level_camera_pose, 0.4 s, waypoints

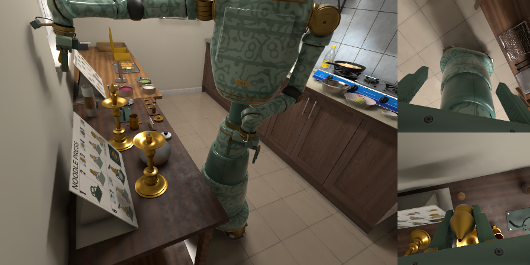R -499 289 814, -19 98 -8, -46 -1 89, 29. L 254 611 734, 0 100 0, -94 0 34, 110. Base. Camera 1501, 5 56 83, 100 -9 0
R375572453481598492454499589029 L563653433500600500406500534110 B500500500

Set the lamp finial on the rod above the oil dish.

R375572454481598491454499589019 L563653434 B558559500
